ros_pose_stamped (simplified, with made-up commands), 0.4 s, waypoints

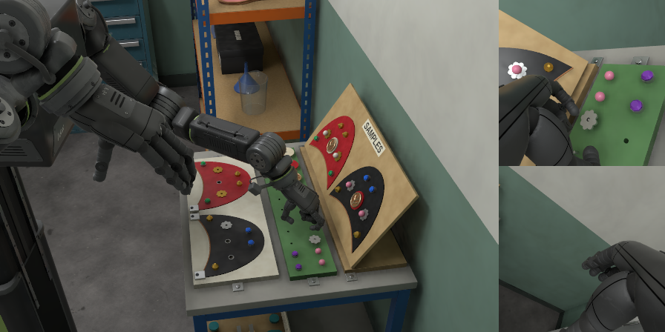R 365 -390 546, 0 0 -100, 100 0 0, 81, tips 13 -10 103, 18 89 104, 3 90 105, -11 90 102, -24 88 86. L 569 69 39, -1 -1 -100, -92 38 1, 25, tips 13 -14 91, 13 -66 92, 5 -36 62, -8 -33 56, -18 -33 50. Base. Camera 517 -872 923, -5 80 -60, 100 5 -2
right_pose: {position: {x: 0.3650, y: -0.3896, z: 0.5455}, orientation: {x: -0.707, y: -0.707, z: 0.000, w: 0.002}}
right_gripper: {position: 0.0806}
right_thumb: {thumb_x: 0.0125, thumb_y: -0.0103, thumb_z: 0.1033}
right_index: {index_x: 0.0178, index_y: 0.0890, index_z: 0.1043}
right_middle: {middle_x: 0.0033, middle_y: 0.0896, middle_z: 0.1053}
right_ring: {ring_x: -0.0105, ring_y: 0.0899, ring_z: 0.1022}
right_little: {little_x: -0.0237, little_y: 0.0878, little_z: 0.0858}
left_pose: {position: {x: 0.5695, y: 0.0689, z: 0.0385}, orientation: {x: 0.555, y: -0.832, z: -0.001, w: 0.006}}
left_gripper: {position: 0.0246}
left_thumb: {thumb_x: 0.0134, thumb_y: -0.0137, thumb_z: 0.0905}
left_index: {index_x: 0.0135, index_y: -0.0655, index_z: 0.0916}
left_middle: {middle_x: 0.0054, middle_y: -0.0364, middle_z: 0.0621}
left_ring: {ring_x: -0.0081, ring_y: -0.0334, ring_z: 0.0558}
left_little: {little_x: -0.0179, little_y: -0.0326, little_z: 0.0497}
base: {forward: 0.0000, left: 0.0000, turn_left: 0.000}

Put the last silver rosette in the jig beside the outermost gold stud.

right_pose: {position: {x: 0.3649, y: -0.3891, z: 0.5457}, orientation: {x: -0.707, y: -0.707, z: 0.000, w: 0.002}}
left_pose: {position: {x: 0.6012, y: 0.0613, z: 0.0170}, orientation: {x: 0.630, y: -0.776, z: 0.000, w: -0.002}}
left_gripper: {position: 0.0247}
left_thumb: {thumb_x: 0.0131, thumb_y: -0.0136, thumb_z: 0.0903}
left_index: {index_x: 0.0135, index_y: -0.0647, index_z: 0.0915}
left_middle: {middle_x: 0.0054, middle_y: -0.0365, middle_z: 0.0617}
left_ring: {ring_x: -0.0082, ring_y: -0.0333, ring_z: 0.0557}
left_little: {little_x: -0.0178, little_y: -0.0332, little_z: 0.0502}
base: {forward: -0.0003, left: -0.0003, turn_left: 0.000}
